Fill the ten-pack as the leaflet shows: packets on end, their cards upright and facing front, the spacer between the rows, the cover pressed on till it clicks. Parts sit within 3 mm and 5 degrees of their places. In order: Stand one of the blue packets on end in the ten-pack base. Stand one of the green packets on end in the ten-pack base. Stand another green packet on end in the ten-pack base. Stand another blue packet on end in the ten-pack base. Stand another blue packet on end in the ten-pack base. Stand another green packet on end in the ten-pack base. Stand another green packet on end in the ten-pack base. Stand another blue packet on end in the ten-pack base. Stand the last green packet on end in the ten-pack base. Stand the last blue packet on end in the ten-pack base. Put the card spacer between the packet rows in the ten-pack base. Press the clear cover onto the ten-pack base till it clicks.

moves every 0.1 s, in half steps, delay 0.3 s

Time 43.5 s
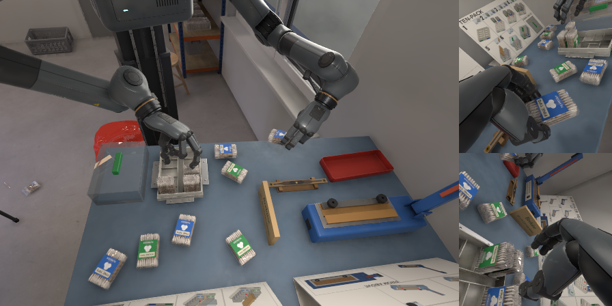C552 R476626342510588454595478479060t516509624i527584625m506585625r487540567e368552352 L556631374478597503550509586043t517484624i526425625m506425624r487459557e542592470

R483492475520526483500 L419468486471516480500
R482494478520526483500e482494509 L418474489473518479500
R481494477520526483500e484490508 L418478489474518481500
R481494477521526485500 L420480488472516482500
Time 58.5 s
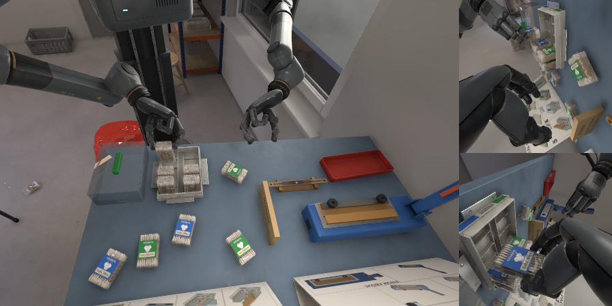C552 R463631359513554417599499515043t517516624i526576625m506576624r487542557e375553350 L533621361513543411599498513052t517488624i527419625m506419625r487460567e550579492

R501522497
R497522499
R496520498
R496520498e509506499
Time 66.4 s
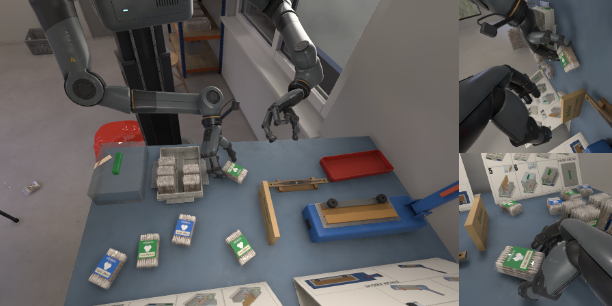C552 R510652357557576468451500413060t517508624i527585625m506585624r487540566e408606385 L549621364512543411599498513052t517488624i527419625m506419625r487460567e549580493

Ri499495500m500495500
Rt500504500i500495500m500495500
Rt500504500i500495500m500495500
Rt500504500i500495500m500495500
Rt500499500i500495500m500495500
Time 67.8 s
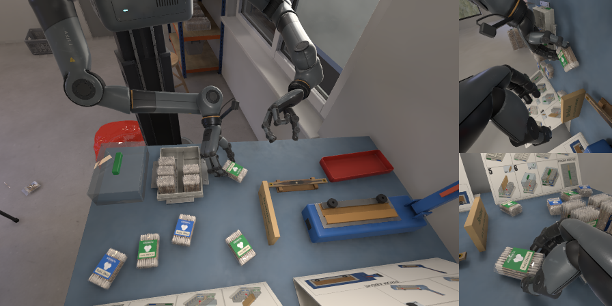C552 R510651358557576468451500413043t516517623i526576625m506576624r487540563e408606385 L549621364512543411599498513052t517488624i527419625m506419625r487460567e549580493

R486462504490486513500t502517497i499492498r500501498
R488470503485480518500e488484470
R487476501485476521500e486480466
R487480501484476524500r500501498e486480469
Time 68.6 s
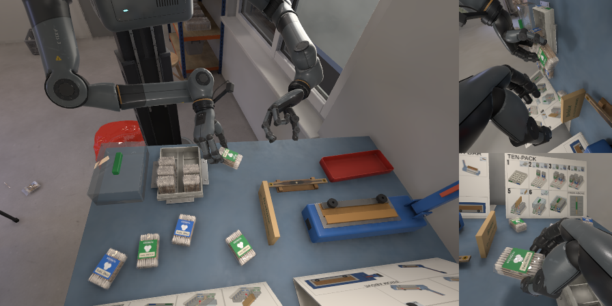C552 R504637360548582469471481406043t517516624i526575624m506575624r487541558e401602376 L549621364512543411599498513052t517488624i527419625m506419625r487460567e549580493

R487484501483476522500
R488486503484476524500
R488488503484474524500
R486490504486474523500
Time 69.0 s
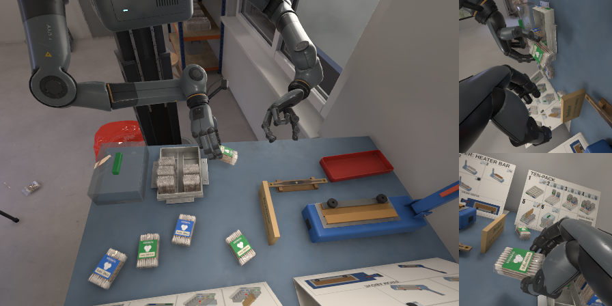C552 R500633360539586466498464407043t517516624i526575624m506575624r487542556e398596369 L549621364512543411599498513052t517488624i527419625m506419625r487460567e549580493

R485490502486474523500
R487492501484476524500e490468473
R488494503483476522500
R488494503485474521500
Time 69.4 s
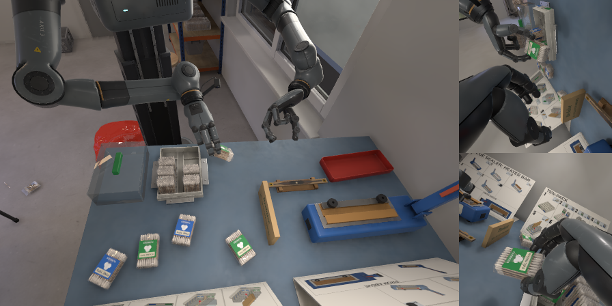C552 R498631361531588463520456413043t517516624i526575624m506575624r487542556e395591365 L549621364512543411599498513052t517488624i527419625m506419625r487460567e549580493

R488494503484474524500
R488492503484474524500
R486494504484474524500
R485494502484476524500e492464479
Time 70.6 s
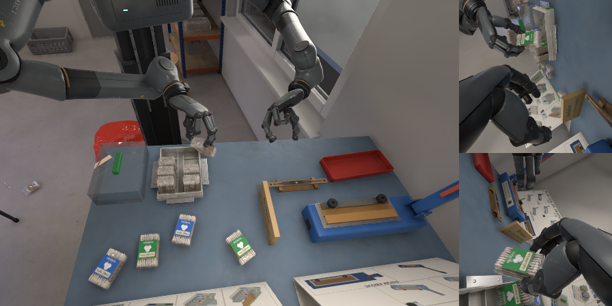C552 R488627362513581442584460463043t517516624i526575624m506575624r487542556e389571352 L549621364512543411599498513052t517488624i527419625m506419625r487460567e549580493

R486504504484474524500
R485504502486476523500
R485506502486476523500e499468491
R486506504486476523500
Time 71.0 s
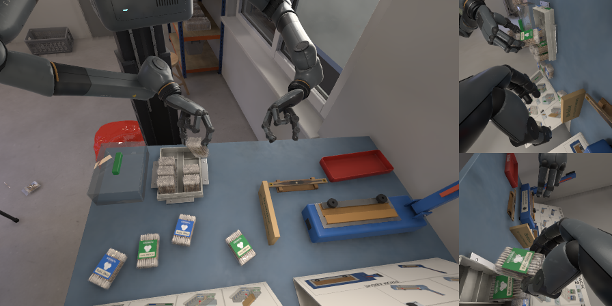C552 R485628363511575434595473485043t517516624i526575624m506575624r487542556e387564350 L549621364512543411599498513052t517488624i527419625m506419625r487460567e549580493

R488506503486478520500
R491504501491484515500
R494502501495490510500
R497500502496494505500
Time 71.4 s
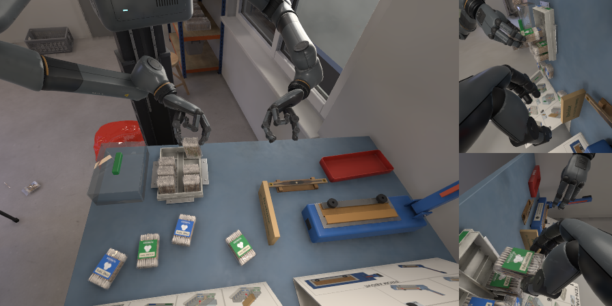C552 R482629363512569428599489506043t517516624i526575624m506575624r487542556e387558348 L549621364512543411599498513052t517488624i527419625m506419625r487460567e549580493

hold
R500500500
hold
R501502497
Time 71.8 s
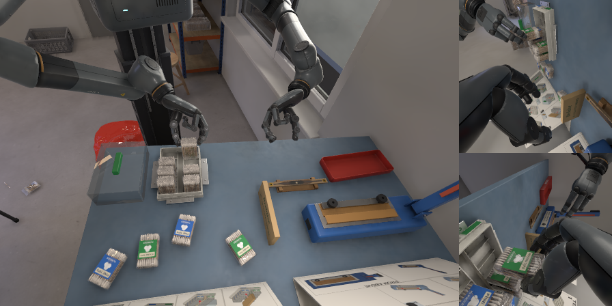C552 R480629363513565425599498515043t517516624i526575624m506575624r487542556e386555348 L549621364512543411599498513052t517488624i527419625m506419625r487460567e549580493

R502510485501502502500
R504516472
R504516469
R503512475501500502500
R501516486e504500500
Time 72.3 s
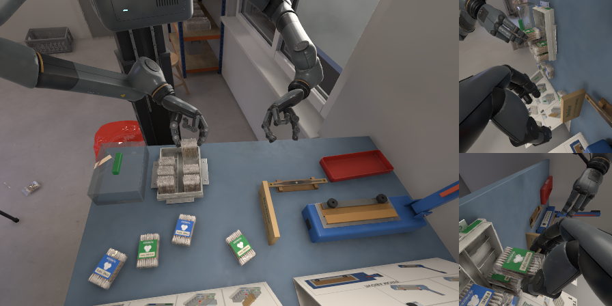C552 R480630362512565425599499515043t517516624i526575624m506575624r487542556e386556348 L549621364512543411599498513052t517488624i527419625m506419625r487460567e549580493

R501522494e510508501
R503524501e508514502
R504522500e508514502
R503518501e506510501
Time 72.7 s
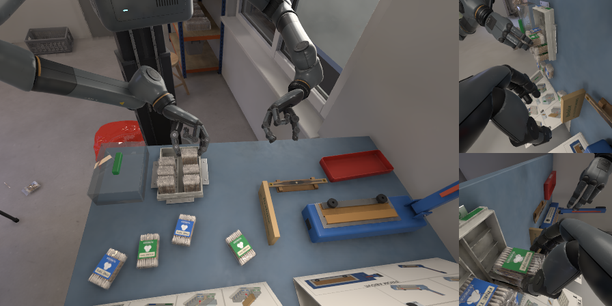C552 R481634357511566426599500515043t517516624i526575624m506575624r487542556e386555348 L549621364512543411599498513052t517488624i527419625m506419625r487460567e549580493

R500516500e504510502
R498514501e503506501
R497512499
R499506498
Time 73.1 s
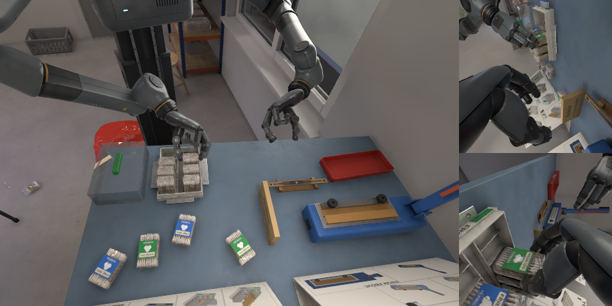C552 R482639356511566426599500515043t517516624i526575624m506575624r487542556e388558348 L549621364512543411599498513052t517488624i527419625m506419625r487460567e549580493

hold
hold
Rt501508499i500496499m500496499
Rt501500500i500499500m500499500
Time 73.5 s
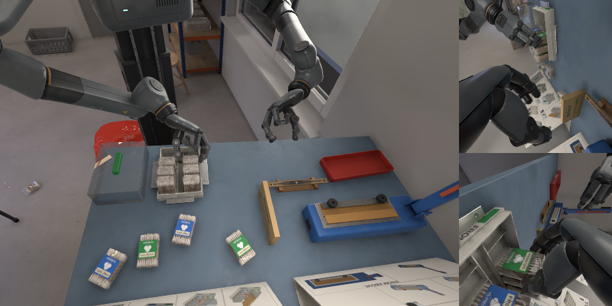C552 R482641356511566426599500515043t517516623i526575624m506575624r487542556e389560348 L549621364512543411599498513052t517488624i527419625m506419625r487460567e549580493

Rt500499500i500501500m500501500
Rt500499500i500502500m500502500
Rt500499500i500503500m500503500
Rt500498500i500503500m500503500
Rt500497500
Rt500499500i500502500m500502500r500499503
R501498502r500499504 L506500506t500505500i501495500m500495500
R500492504r500499505 L517500513
R500482507r500499505 L533500520
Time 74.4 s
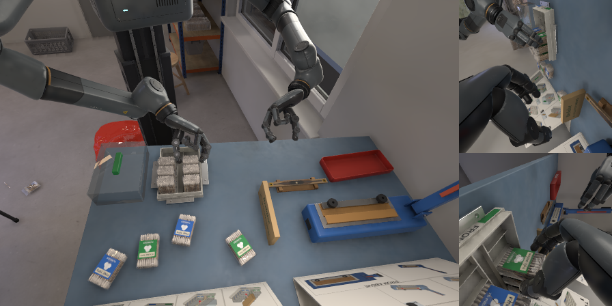C552 R482641356511566426599500515052t516511624i527580624m506580624r487542556e389560348 L549621364512543411599498513052t517488624i527419625m506419625r487460567e549580493

R498470508r500499505 L548498529m500498500
R497460502501500502500i500501500m500501500r500500504 L548500532
R493452493501502506500 L537500526e501494509
R486454469503502512500 L523500514e503492505
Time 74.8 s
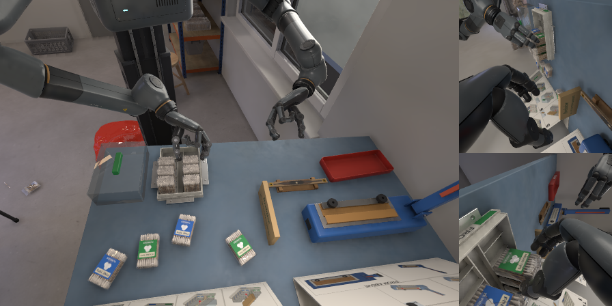C552 R481638357511566426599500515053t516512623i527581624m506581624r487540563e388559348 L554621368512543411599498513061t517492624i527415625m506415625r487460567e549580494

R481462442506502517500r500500501 L509500504
R473474418512504519500 L502500499
R468488402517502520500e465430505
R465500397519500516500e465442508
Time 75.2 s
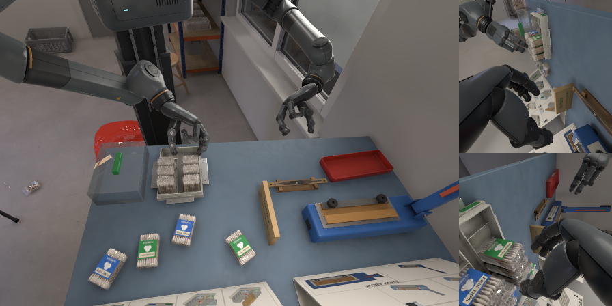C552 R479629353506568427599506514053t516512623i527581624m506581624r487540566e385551347 L561621373512543411599498513062t517493624i527415625m506414625r487460567e549579497

R464506395521500508500e467462511
R462516396521500499500e469480510
R462524396518500491500e470506509
R465532404514502484500e472530508
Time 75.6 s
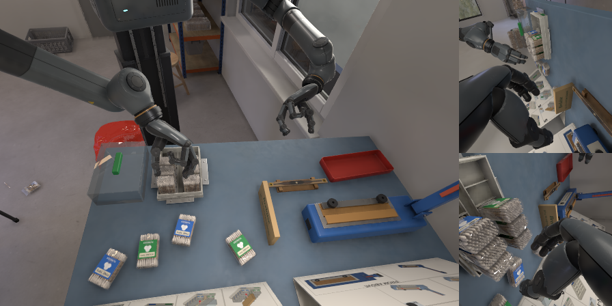C552 R471628329496578438597517516053t516512624i527581624m506581624r487540567e375535349 L561621372512543411599498513062t517493624i527415625m506414625r487460567e549579497

R468538414510506482500e470556509 Le500504500
R473534432507506484500e471564511 Le500502500
R480526456502504487500e478552511
R490514476499504491500e486536508
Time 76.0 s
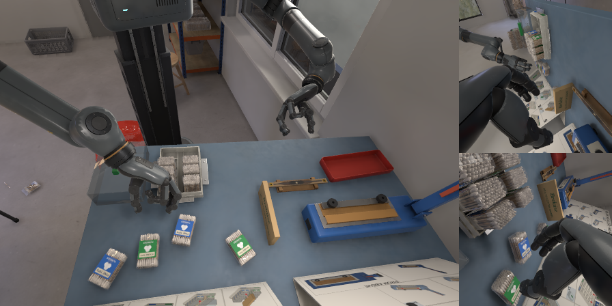C552 R464634310502584446598508516053t516512624i527581624m506581624r487540567e371538350 L561621372512543411599498513062t517493624i527415625m506414625r487460567e549579497

Re491520505
R500500500
R500500500
hold
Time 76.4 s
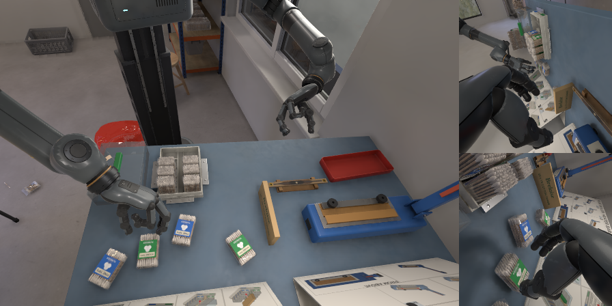C552 R461639302507585448599499512053t516512624i527581624m506581624r487540567e367548352 L561621372512543411599498513062t517493624i527415625m506414625r487460567e549579497

R500506500
R500516500500498500500
R499528498
R499538494
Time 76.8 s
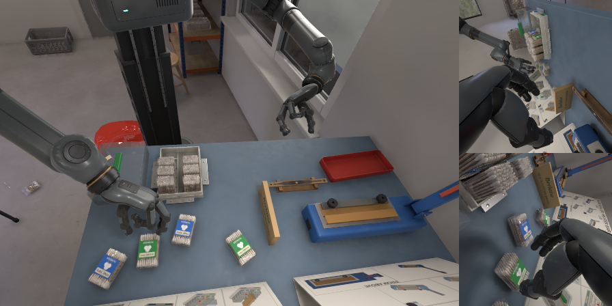C552 R461639301507585448599499512053t516512624i527581624m506581624r487540567e366549352 L561621372512543411599498513062t517493624i527415625m506414625r487460567e549579497

R500544493
R502540492
R500534493
R500522496
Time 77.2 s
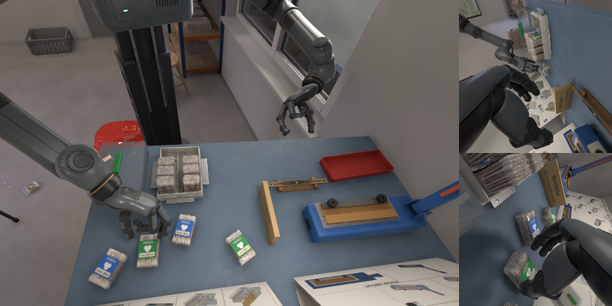C552 R461647300507585448599499513053t516512624i527581624m506581624r487540567e367557353 L561621372512543411599498513062t517493624i527415625m506414625r487460567e549579497

R502512499
R500504500
hold
R500500500
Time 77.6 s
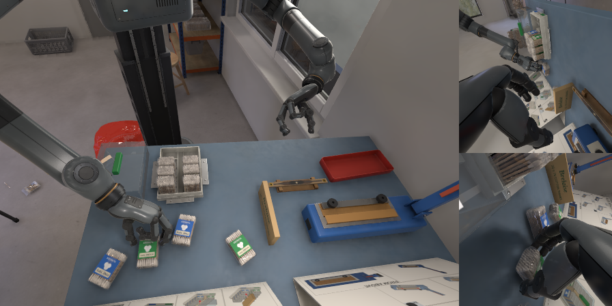C552 R461652299507585448599499513053t516512624i527581624m506581624r487540567e369562354 L561621372512543411599498513062t517493624i527415625m506414625r487460567e549579497

Rt500505500i500495500m500495500
hold
Rt500505500i500495500m500495500
Rt500499500i500495500m500500501
Rt501503500i500499500m500499500
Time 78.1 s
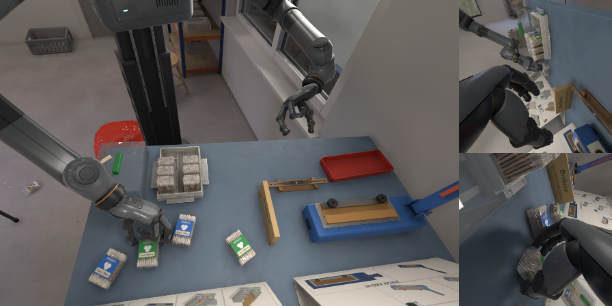C552 R461652299507585448599499513051t516513624i527580624m506580624r487540567e369563354 L561621372512543411599498513062t517493624i527415625m506414625r487460567e549579497

Rt501510499i500497500m500496499r500500498
Rt501517498i500495500m500493498r500500497
Ri500493499m500493498r500500497
R499494503t501516498i499491499m500491498r500500497 L500498500503500501500
R499486503t501516497r500500497 L496494498507498503500
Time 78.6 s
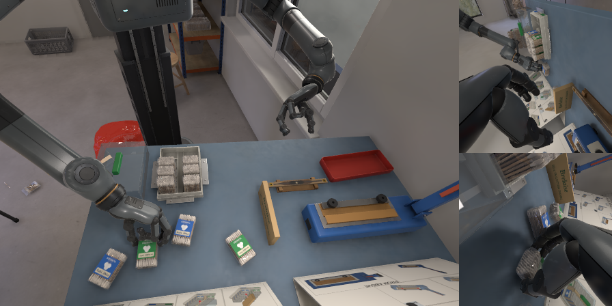C552 R461652299507585448599499513045t517516624i526577625m506577625r487540565e369563354 L561621372512543411599498513062t517493624i527415625m506414625r487460567e549579497

R500474507r500500497 L491488494513496506500
R500460512500498500500r500500497 L488484491521496508500
R509450523499496498500 L485480491527494509500
R522444536496496498500r500501497 L483476487532492511500
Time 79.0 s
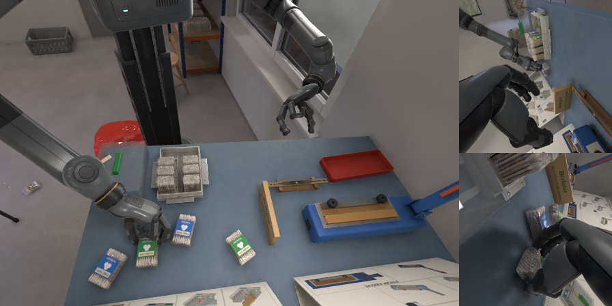C552 R461651300507585448599499513043t516517624i526576625m506576625r487540562e368561354 L561621372513546412599499513062t517493624i527415625m506414625r487460567e550578497

R536444548492492498500 L483476487533492512500e523454469
R549446561489488497500 L484474486534492514500
R559452569488488496500r500501499 L484476486536492513500
R563456572488488496500 L483476484535490511500
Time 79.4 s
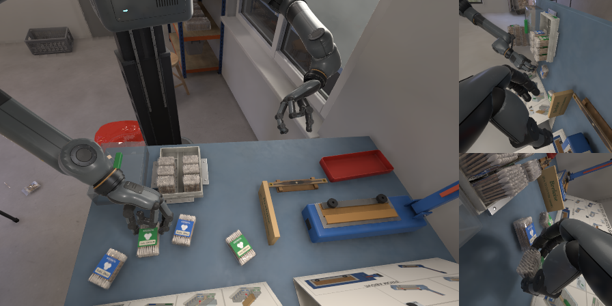C552 R463641305510584447599498515043t516517623i526576625m506577625r487541559e366553353 L558617370513563423598503518062t517493624i527415625m506414625r487460567e554571493

R564458573487486494500 L483476484533490512500
R566462577485484495500 L483476484534492514500
R566466577485484495500e537502487 L482476483534492514500
R566470577485486495500 L483476484533492512500
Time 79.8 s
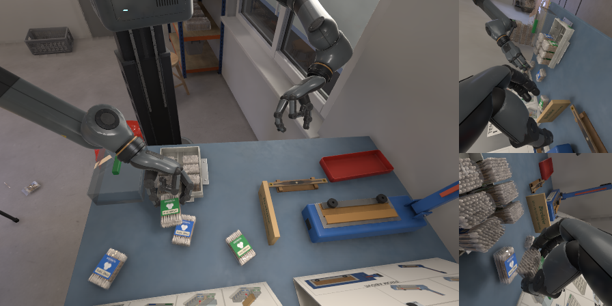C552 R476629319517578440597498524043t516517623i526576625m506577625r487542557e367549352 L554612367510582443596506526062t517493624i527415625m506414625r487460567e558563484

R567474579485486495500 L483478484533492512500
R567474579487486494500 L483478484533492512500
R568478580487484494500 L483476484533492512500
R567484579485484495500e570514492 L483478484535492511500
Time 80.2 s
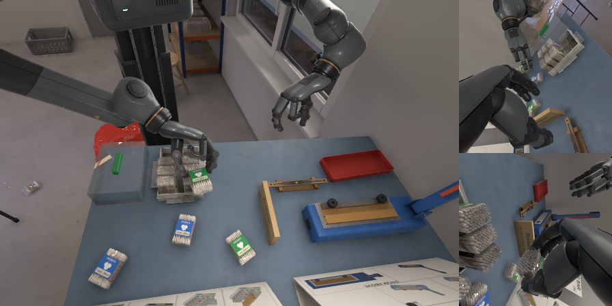C552 R493621338528569434593497537043t516517623i526576625m506577625r487542557e378552349 L550607364503595470593508536062t517493624i527415625m506414625r487460567e558559469

R565488575485486495500e572514495 L485480483533490512500
R560494571488486496500 L485480483533490512500
R550496558491488496500 L483480484533492512500
R533498538493492497500 L483480484533492512500
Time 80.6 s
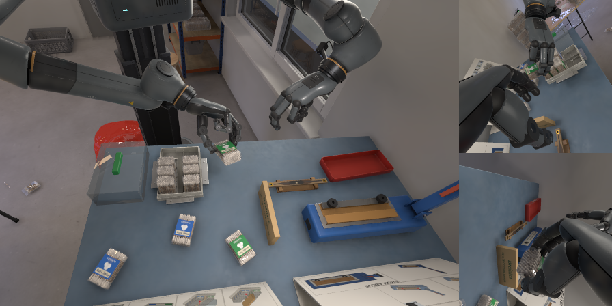C552 R506616353537562431589498546043t516517623i526576625m506577625r487542557e388555347 L547603362496600493590507542062t517493624i527415625m506414625r487460567e557557459

R518498522494496499500 L477484481532492511500
L466492479527494509500
L455504476519496507500
R498500501 L447514474512496504500e478500464
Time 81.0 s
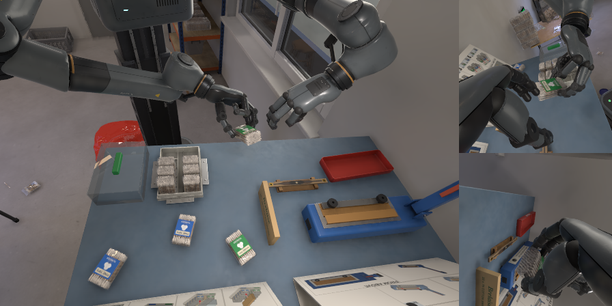C552 R517615366545555430585500553043t516517623i526576625m506577625r487542557e400559348 L543599360485597518586504550062t517493624i527415625m506414625r487460567e552554445

L450518479506498501500
L460516485
L476512491
L491504496
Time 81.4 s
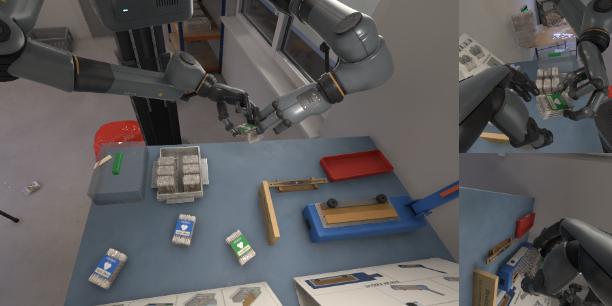C552 R518615367545554429584500554043t516517623i526576625m506577625r487542557e402559348 L533599355479592532584500554062t517493624i527415625m506414625r487460567e546553435

hold
hold
L498512504498500501500
L496526509497500502500t500497500i500502500m500503500
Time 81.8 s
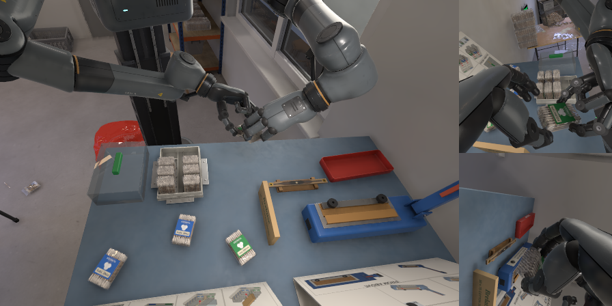C552 R518615367545554429584500554043t516517623i526576625m506577625r487542557e402559348 L528601352479592533584500554062t517493624i527415625m506414625r487460567e545554433

L496532512t500496500m500502500
L494534513t500498500m500502500
L492530510t500495500i500502500m500503500
L495522508t499500500i500501500m500501500
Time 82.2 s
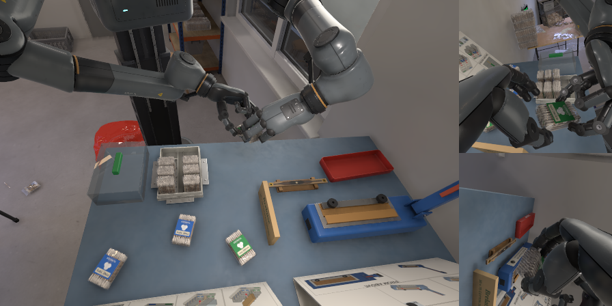C552 R518615367545554429584500554043t516517623i526576625m506577625r487542557e402559348 L527604353478592532584501554061t517492624i527415625m506414625r487460567e545556435

L498510504t500501500
Li500499500m500499500
L500500500
Lt500497500i500503500m500503500
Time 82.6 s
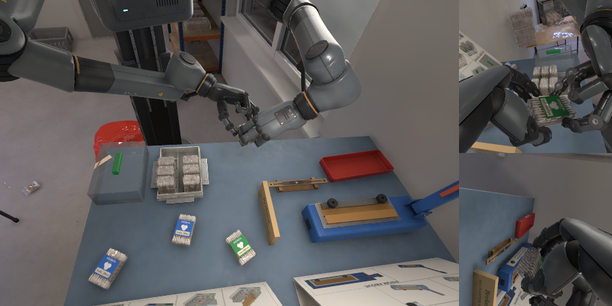C552 R518615367545554429584500554043t516517623i526576625m506577625r487542557e402559348 L526611355478592532584502554054t517488624i527417625m506418625r487460567e546560437

Lt500495500i500505500m500505500
Lt500495500m500505500
Lt500496500i500505500m500505500
Rt503516497i499491498r500501500 Lt500496500i500505500m500501500
Lt500496500i500501500
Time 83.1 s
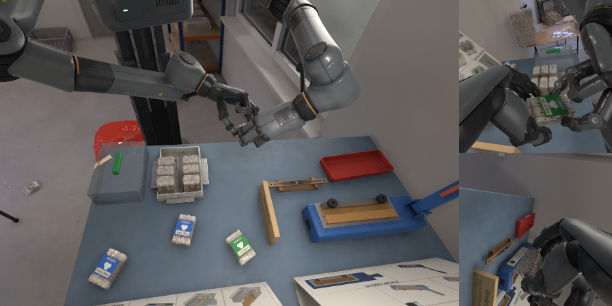C552 R518615367545554429584500554043t516517623i526576625m506577625r487542557e402559348 L526611355478592532584502554051t517488624i527419625m506419625r487460567e546560437

Lt500497500i500502500m500503499
Lt501492499i500505499m500507498r500500498
Lt501486498i499509499m500509498r500500497
Lt501486498r500500497
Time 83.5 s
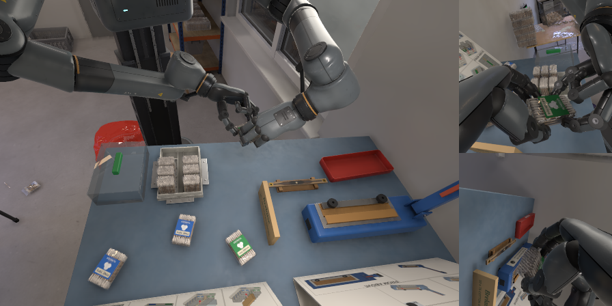C552 R518615367545554429584500554043t516517623i526576625m506577625r486543557e402559348 L526611355478592532584502554046t517484624i526422625m506421625r487460567e546560437

Rt502512498i500493499m500494499 Lt501484497i499510499m500510498r500500497
Rt500504500i500498500m500498500 Lr500500497
Rt500499500i500501500m500501500 Lr500500497
Rt500499500i500501500m500501500 Lr500500497
Rt500498500i500502500m500502500
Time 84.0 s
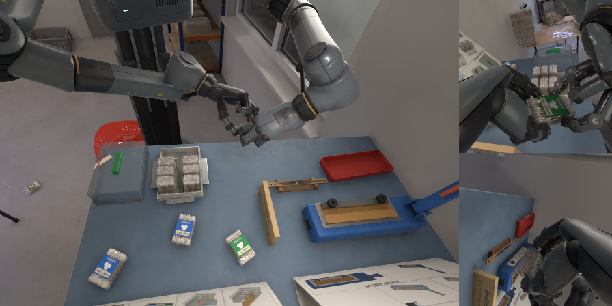C552 R518615367545554429584500554043t517517623i526576624m506577625r486543557e402559348 L526611355478592532584502554043t517483624i526423625m506423625r487460563e546560437

Rt500498500i500502500m500502500 Lm500509498r500499497
Rt500495500i500505500m500505500r500499501
Rt500493500i501507500m500507500r500499505
Rr500499505 Li499508498r500499499
